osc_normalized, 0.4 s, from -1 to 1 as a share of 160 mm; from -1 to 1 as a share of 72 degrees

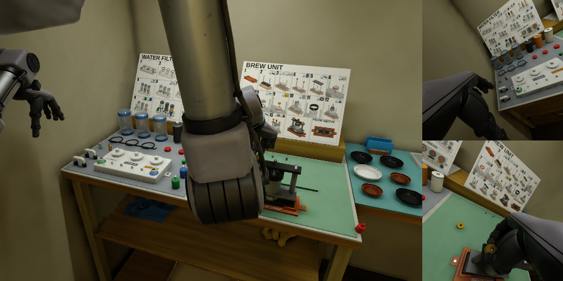R 419 -388 155, 0 0 -100, 82 -57 0, 18, tips 16 29 124, 22 60 124, 5 64 125, -12 43 55, -28 40 51. L 437 224 236, 0 0 -100, -100 0 0, 96, tips 15 12 123, 26 -105 124, 5 -106 125, -16 -106 122, -40 -102 103. Base. Camera -274 -277 569, 88 2 -47, 3 -100 1

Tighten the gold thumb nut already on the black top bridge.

[0.000, 0.002, -0.005, 0.000, -0.001, 0.405, 0.55, -0.015, -0.073, 0.020, 0.001, 0.042, 0.008, 0.000, 0.046, 0.014, 0.000, 0.000, 0.000, 0.000, 0.000, 0.000, 0.000, 0.000, 0.000, 0.000, 0.000, 0.000, -1.00, 0.000, 0.000, 0.000, 0.000, 0.000, 0.000, 0.000, 0.000, 0.000, 0.000, 0.000, 0.000, 0.000, 0.000, 0.000, 0.000, 0.000, 0.000]
